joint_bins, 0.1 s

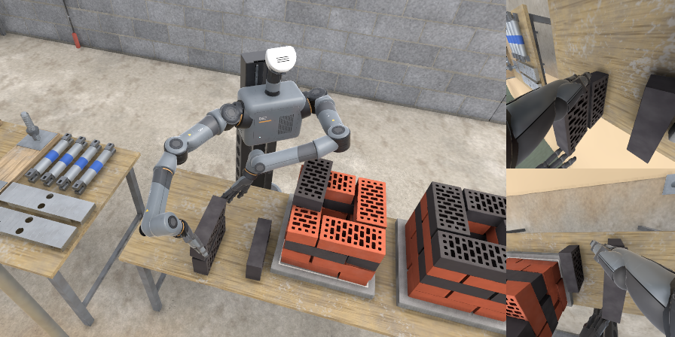R joints 59 77 -66 46 -49 102 -125, 554 -401 322, -25 93 -25, 13 -23 -96, 29, tips 58 103 74, 33 143 97, 6 153 101, -23 154 82. L joints 96 16 -85 95 -111 50 129, 396 -236 234, 77 -19 -61, 58 60 55, 28, tips 58 -103 74, 33 -143 96, 6 -153 102, -22 -149 91. Torso joints 555. Base. Camera 1295 -532 1455, -65 24 -72, 30 95 5

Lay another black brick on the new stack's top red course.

131 130 130 130 129 129 134 76 128 128 128 128 128 128 128 128 128 128 128 128 131 133 131 130 135 131 121 73 128 128 128 128 128 128 128 128 128 128 129 128 128 128 128 128
